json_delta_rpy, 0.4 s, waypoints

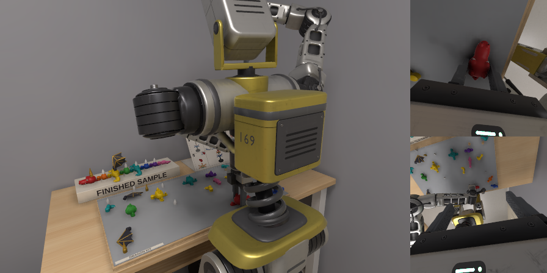R 350 -201 528, 0 0 -100, 0 -100 0, 110. L 229 -129 29, 0 0 -100, -99 10 0, 41. Base. Camera -405 377 516, 83 -48 -27, -51 -86 -4

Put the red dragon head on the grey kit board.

{"left": {"position": {"x": 7.9, "y": 23.4, "z": 24.3}, "rotation": {"roll": -0.1, "pitch": 0.0, "yaw": 14.8}, "grip": 0.28}, "base": {"forward": -0.3, "left": 0.0, "turn_left": 0.0}}
